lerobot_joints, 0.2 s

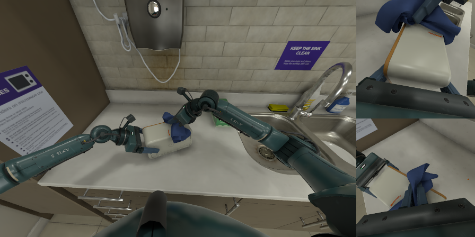R joints 53 35 -52 106 -117 65 1, 526 -46 135, 41 58 -71, 82 -57 0, 9. L joints 57 47 -74 101 -80 38 -42, 476 49 63, 19 -80 -57, -97 -23 0, 100. Torso joints 458. Base. Head -9 40. Camera 112 -12 495, 76 -11 -64, -15 -99 0
{"right_j1.pos": 53.2, "right_j2.pos": 34.7, "right_j3.pos": -52.2, "right_j4.pos": 105.8, "right_j5.pos": -117.3, "right_j6.pos": 65.2, "right_j7.pos": 1.3, "right_grip.pos": 8, "left_j1.pos": 56.8, "left_j2.pos": 46.6, "left_j3.pos": -74.3, "left_j4.pos": 101.5, "left_j5.pos": -80.3, "left_j6.pos": 37.7, "left_j7.pos": -41.8, "left_grip.pos": 91, "t1.pos": 457.6, "forward.pos": 0.0, "left.pos": 0.0, "turn_left.pos": 0.0, "pan.pos": -8.6, "tilt.pos": 40.1}

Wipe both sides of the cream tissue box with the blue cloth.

{"right_j1.pos": 53.5, "right_j2.pos": 35.2, "right_j3.pos": -52.2, "right_j4.pos": 103.5, "right_j5.pos": -116.3, "right_j6.pos": 65.1, "right_j7.pos": -0.8, "right_grip.pos": 6, "left_j1.pos": 56.8, "left_j2.pos": 46.7, "left_j3.pos": -74.2, "left_j4.pos": 101.5, "left_j5.pos": -80.1, "left_j6.pos": 37.7, "left_j7.pos": -41.9, "left_grip.pos": 85, "t1.pos": 457.2, "forward.pos": -0.1, "left.pos": 0.0, "turn_left.pos": 0.0, "pan.pos": -8.5, "tilt.pos": 40.0}
